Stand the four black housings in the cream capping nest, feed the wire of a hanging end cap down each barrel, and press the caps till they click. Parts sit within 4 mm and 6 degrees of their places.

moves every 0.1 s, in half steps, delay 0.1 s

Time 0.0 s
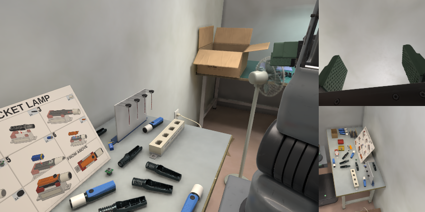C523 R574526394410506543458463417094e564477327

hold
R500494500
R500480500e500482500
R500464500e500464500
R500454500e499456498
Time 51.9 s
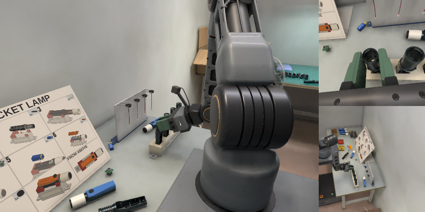C523 R498593418416544531535501594029e539487390

hold
hold
hold
hold
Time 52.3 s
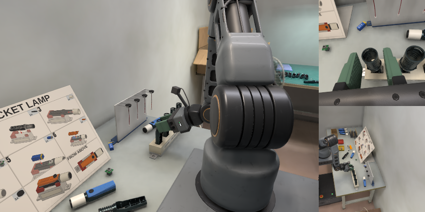C523 R498593418416544531535501594038e539487390

hold
hold
hold
R504474499500500500492
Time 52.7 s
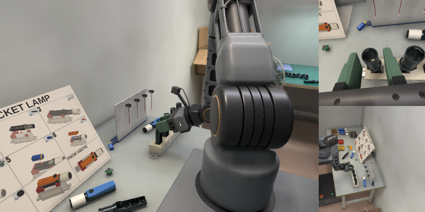C523 R498593418416544531535501594038e539487390

R506448498
R496432501495510498500
R485432510487522494500
R478446517482528492500
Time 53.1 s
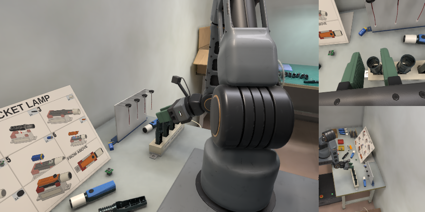C523 R497582418418546534540503592030e539479381

R477466519481530490500
R476480522481530490500
R475486524481530490500
R477490524481530490500
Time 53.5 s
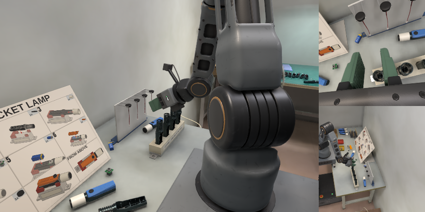C523 R492575422431558543559512580030e533470366

R476494522482532492500
R476496522484532491500
R475496520483530489500
R477496519483530489500
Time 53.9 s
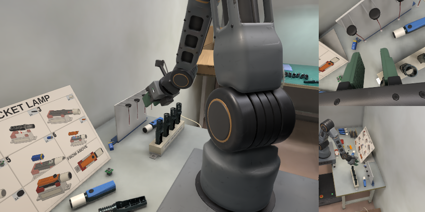C523 R487574428449570549579516560030e528468359

R477498517484530491500
R477500517484530491500
R477500517484530491500
R478500515486530490500
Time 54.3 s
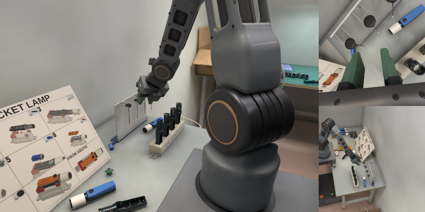C523 R483574431463578550590516541030e525468359

R477500513486530490500
R477502513486530492500
R477502513488530492500
R477502513488530490500
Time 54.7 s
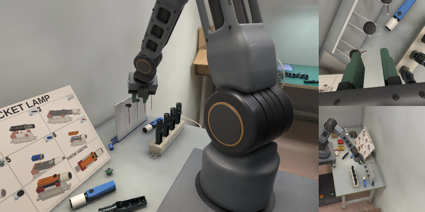C523 R477575434482586548598512515030e518470361

R476502511488530490500
R476502509486530492500
R478502508488530492500
R479502508488526492500
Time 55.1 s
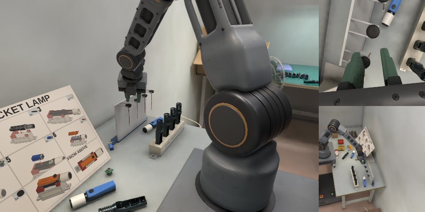C523 R472575436499591541600505492030e512474365

R481502507491524493500
R485502506494518496500
R490502502497512497500
R496500500497506499500
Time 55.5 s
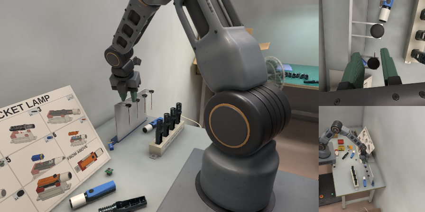C523 R469576437508593536598500478030e508477368

hold
hold
hold
R501510502
R503520501
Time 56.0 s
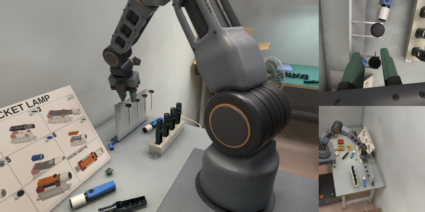C523 R469576437509593536597499478030e508477368

R503520501
R500512500
R500506500
hold
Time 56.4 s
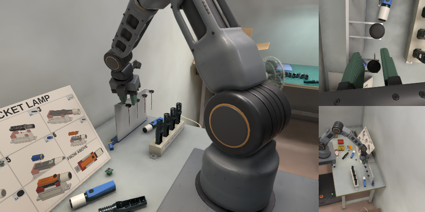C523 R469579437509593536597499478030e507478369

hold
hold
R500500500500498500486
hold
hold
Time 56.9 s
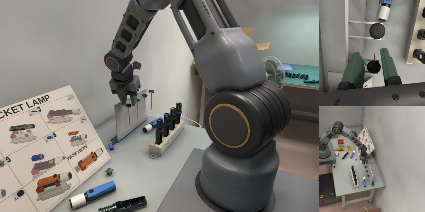C523 R469579437508593536598499479025e507478370

hold
hold
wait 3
R504498499
R509498495
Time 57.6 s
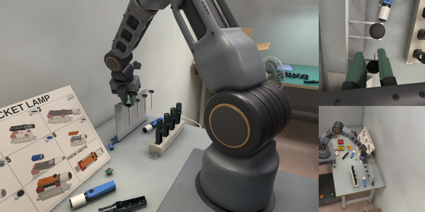C523 R469579437508593536598499479021e507478370

R518498491
R527496486
R537482480
R545464477
